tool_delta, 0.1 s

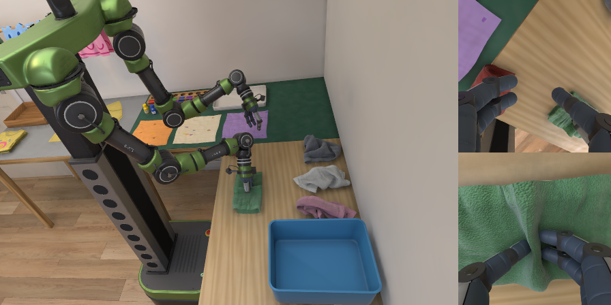R -88 1041 906, 0 100 2, 9 -2 100, 9, tips 0 -12 143, 12 13 145, -12 14 145. L -25 899 1176, 9 99 -15, 48 -17 -86, 40, tips 0 29 145, 12 -28 146, -12 -28 147. Base. Camera 1062, -11 66 74, 99 17 0

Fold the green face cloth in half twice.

R500500501500500500491t500505500i500495500m500495500 L500500500500500500501t500500500i500499500m500499500 B500500500
